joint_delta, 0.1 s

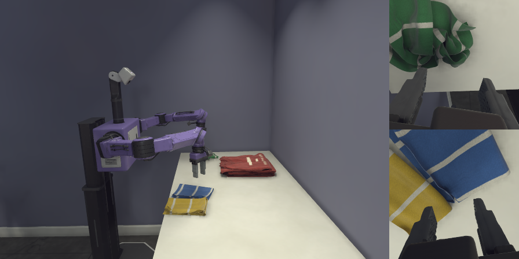R joints 101 44 80 98 -49 -106 -55, 520 -177 939, 0 0 -100, 63 78 0, 50. L joints 94 66 93 89 -42 -132 54, 506 415 960, -12 8 -99, -29 -96 -4, 68. Torso joints 703. Base. Camera 559 -1463 1456, -4 98 -21, 100 4 -3

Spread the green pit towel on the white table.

R500500500500501500500500 L491479506497510465421498 B500500500
